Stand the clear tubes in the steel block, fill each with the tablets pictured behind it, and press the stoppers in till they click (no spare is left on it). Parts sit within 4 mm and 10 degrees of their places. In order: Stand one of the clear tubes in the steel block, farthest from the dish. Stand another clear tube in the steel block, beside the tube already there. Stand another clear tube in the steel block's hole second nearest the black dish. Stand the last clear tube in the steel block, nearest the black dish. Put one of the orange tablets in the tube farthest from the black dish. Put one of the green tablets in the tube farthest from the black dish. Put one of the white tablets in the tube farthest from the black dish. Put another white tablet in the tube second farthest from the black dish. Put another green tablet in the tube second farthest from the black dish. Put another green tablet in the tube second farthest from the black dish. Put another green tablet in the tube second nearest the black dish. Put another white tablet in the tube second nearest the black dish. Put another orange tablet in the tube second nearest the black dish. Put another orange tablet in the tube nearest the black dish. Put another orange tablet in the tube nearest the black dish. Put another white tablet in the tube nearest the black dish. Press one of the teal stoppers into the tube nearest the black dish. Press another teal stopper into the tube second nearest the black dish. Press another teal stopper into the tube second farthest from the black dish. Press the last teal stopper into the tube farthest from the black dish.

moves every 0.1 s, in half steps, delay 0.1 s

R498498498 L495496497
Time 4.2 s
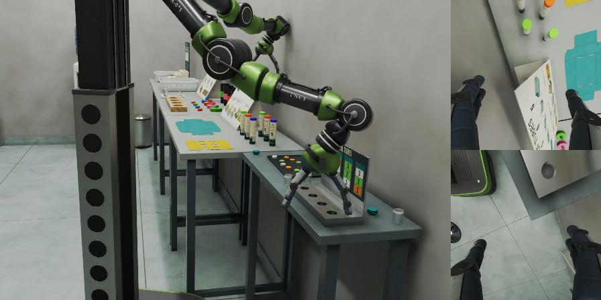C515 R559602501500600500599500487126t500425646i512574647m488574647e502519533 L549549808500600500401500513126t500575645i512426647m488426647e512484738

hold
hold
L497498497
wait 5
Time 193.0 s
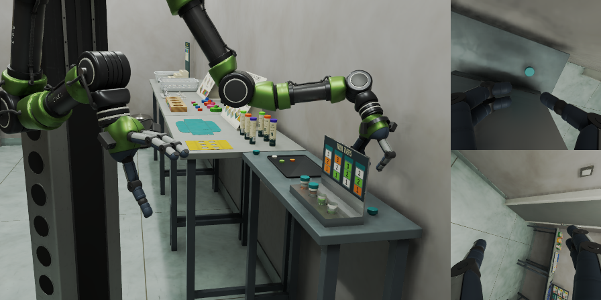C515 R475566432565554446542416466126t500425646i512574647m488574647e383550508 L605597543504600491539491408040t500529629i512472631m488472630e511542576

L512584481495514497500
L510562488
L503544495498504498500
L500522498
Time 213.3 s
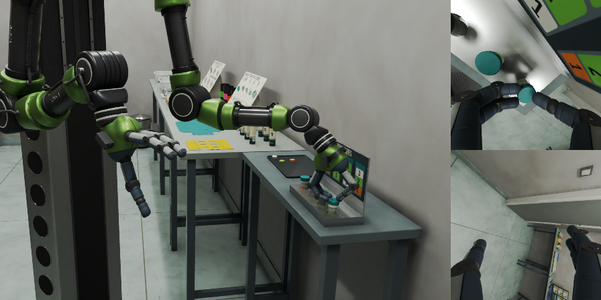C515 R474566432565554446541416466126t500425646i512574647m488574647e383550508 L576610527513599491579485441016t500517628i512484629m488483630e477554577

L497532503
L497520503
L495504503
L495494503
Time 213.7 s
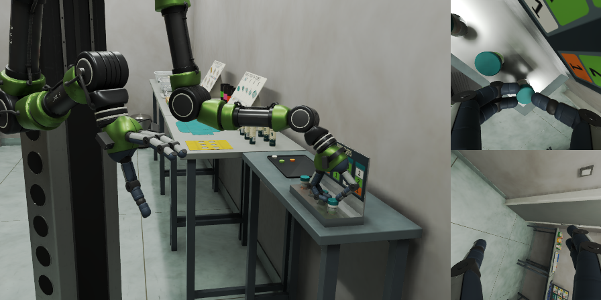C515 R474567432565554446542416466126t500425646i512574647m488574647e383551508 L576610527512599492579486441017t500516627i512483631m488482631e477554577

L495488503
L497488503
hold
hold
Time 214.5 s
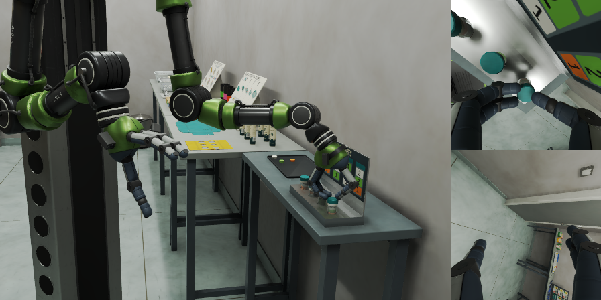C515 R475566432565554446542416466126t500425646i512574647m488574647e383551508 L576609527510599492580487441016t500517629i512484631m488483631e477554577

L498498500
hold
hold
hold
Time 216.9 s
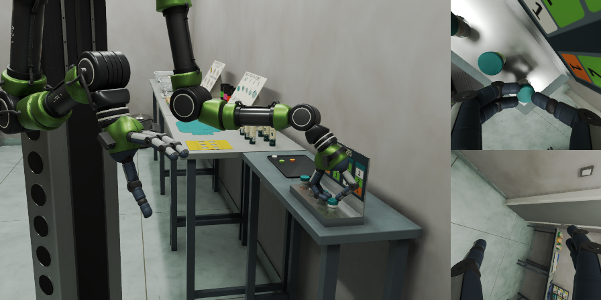C515 R475566432565554446542416466126t500425646i512574647m488574647e383551508 L576610527511599492580487441016t500516628i512484632m488482631e477554577

hold
Lt500486491i500509496m500510496
hold
hold
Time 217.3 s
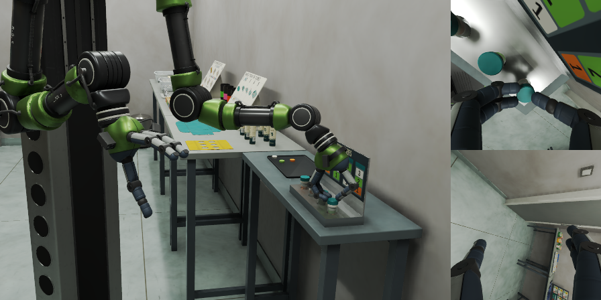C515 R475566432565554446542416466126t500425646i512574647m488574647e383551508 L576610527511599492580487441016t500516628i512483632m488482632e477554577

hold
hold
hold
hold
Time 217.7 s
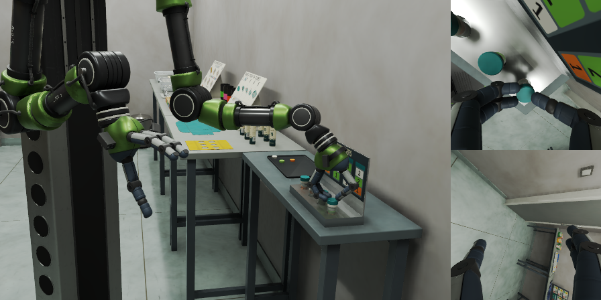C515 R475566432565554446542416466126t500425646i512574647m488574647e383551508 L576610527511599492580487441016t500516628i512483632m488482632e477554577

hold
hold
hold
hold
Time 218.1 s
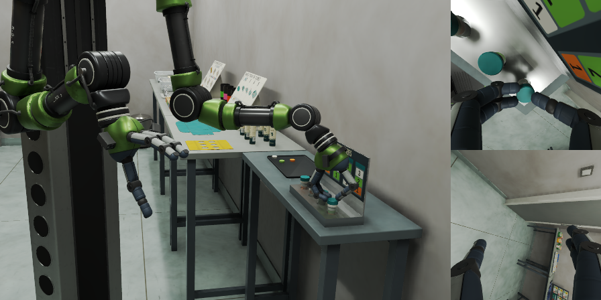C515 R475566432565554446542416466126t500425646i512574647m488574647e383551508 L576610527511599492580487441016t500516628i512483632m488482632e477554577

hold
hold
hold
hold
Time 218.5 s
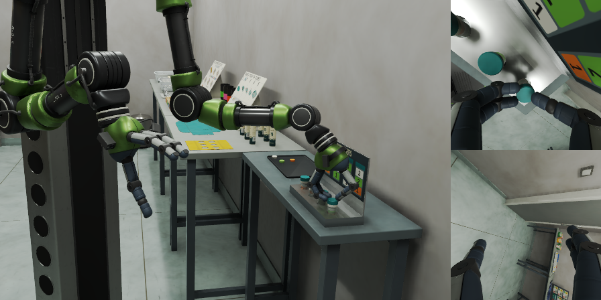C515 R475566432565554446542416466126t500425646i512574647m488574647e383551508 L576610527511599492580487441016t500516628i512483632m488482632e477554577

hold
hold
hold
hold
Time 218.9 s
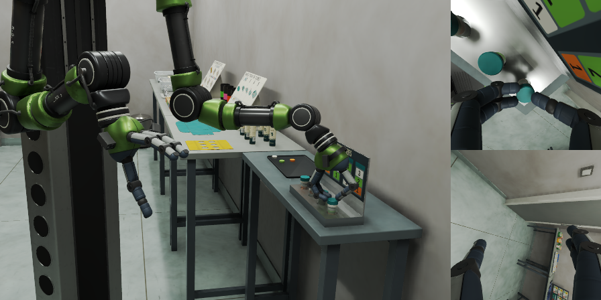C515 R475566432565554446542416466126t500425646i512574647m488574647e383551508 L576610527511599492580487441016t500516628i512483632m488482632e477554577

hold
hold
hold
hold
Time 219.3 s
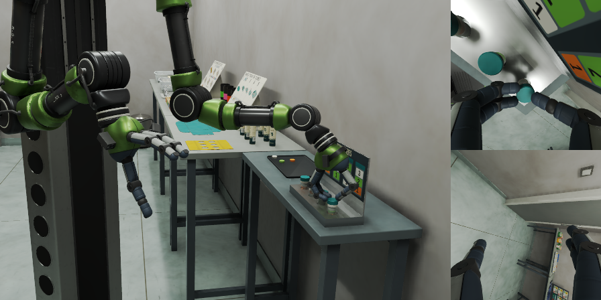C515 R475566432565554446542416466126t500425646i512574647m488574647e383551508 L576610527510599492580487441016t500516628i512483632m488482632e477554577

hold
hold
hold
hold
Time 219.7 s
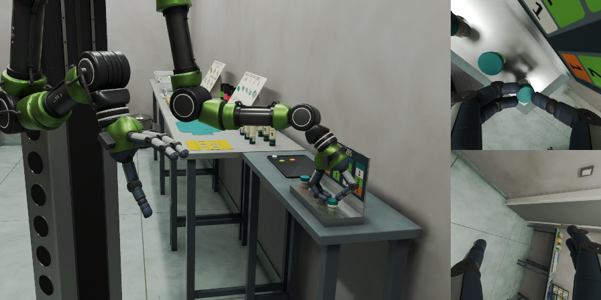C515 R475566432565554446542416466126t500425646i512574647m488574647e383551508 L576610527510599492580487441016t500516628i512483632m488482632e477554577

hold
hold
hold
hold
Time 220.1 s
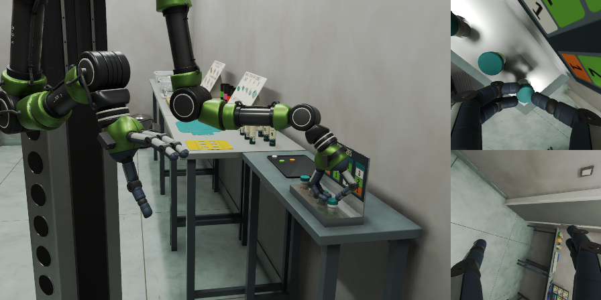C515 R475566432565554446542416466126t500425646i512574647m488574647e383551508 L576610527510599492580487441016t500516628i512483632m488482632e477554577

hold
hold
hold
hold
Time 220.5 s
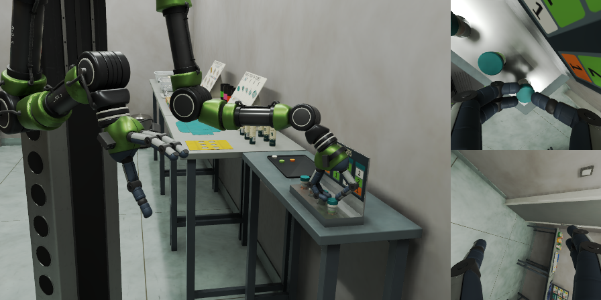C515 R475566432565554446542416466126t500425646i512574647m488574647e383551508 L576610527510599492580487441016t500516628i512483632m488482632e477554577

hold
hold
hold
hold
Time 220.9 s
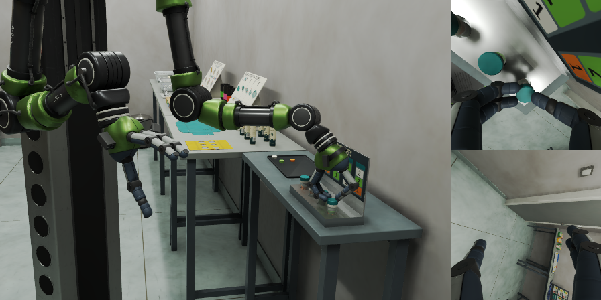C515 R475566432565554446542416466126t500425646i512574647m488574647e383551508 L576610527510599492580487441016t500516628i512483632m488482632e477554577

hold
hold
hold
hold
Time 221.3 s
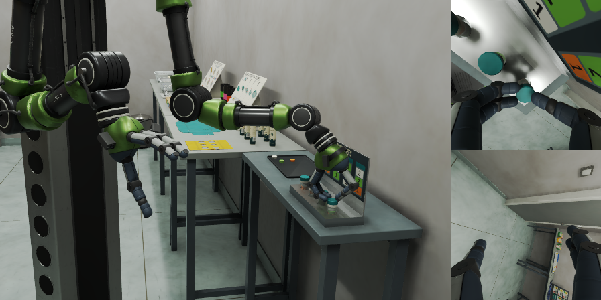C515 R475566432565554446542416466126t500425646i512574647m488574647e383551508 L576610527510599492580487441016t500516628i512483632m488482632e477554577

hold
hold
hold
Lt500486490i500509496m500511494
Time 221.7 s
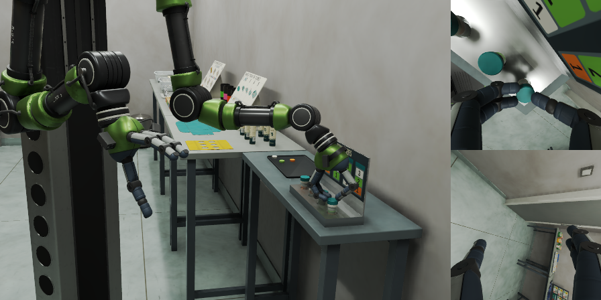C515 R475566432565554446542416466126t500425646i512574647m488574647e383551508 L576610527510599492580487441016t500516627i512483632m488482632e477554577

hold
hold
L498502500
hold
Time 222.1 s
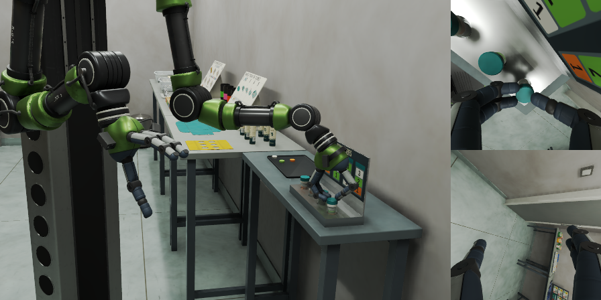C515 R475566432565554446542416466126t500425646i512574647m488574647e383551508 L576610527510599493580487441016t500515627i512482632m488481632e477554577

Lt500488492i500510496m500512494
hold
hold
hold
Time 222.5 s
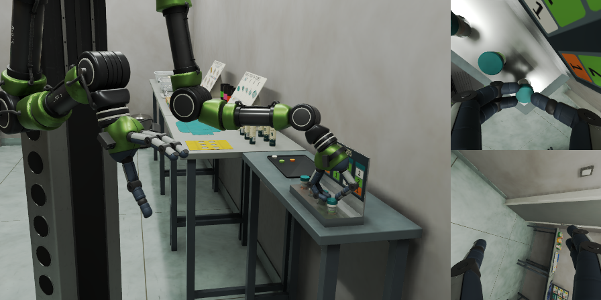C515 R475566432565554446542416466126t500425646i512574647m488574647e383551508 L576610527510599493580487441016t500515627i512482632m488481632e477554577

hold
hold
hold
hold
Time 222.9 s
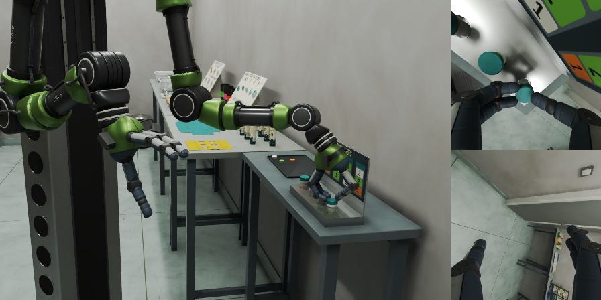C515 R475566432565554446542416466126t500425646i512574647m488574647e383551508 L576610527510599493580487441016t500515627i512482632m488481632e477554577

hold
hold
hold
hold
